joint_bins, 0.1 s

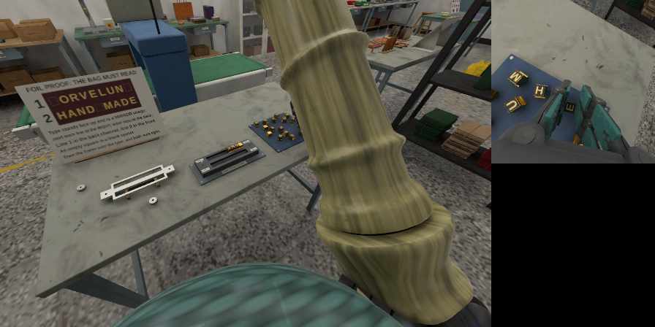R joints 133 -4 -33 103 12 -16 37, 754 -572 48, 21 -46 -86, -91 -42 1, 19. Torso joints 512. Base. Camera 126 -29 542, 65 -25 -72, -36 -93 0

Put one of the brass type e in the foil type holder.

129 128 128 128 128 127 128 1 128 128 128 128
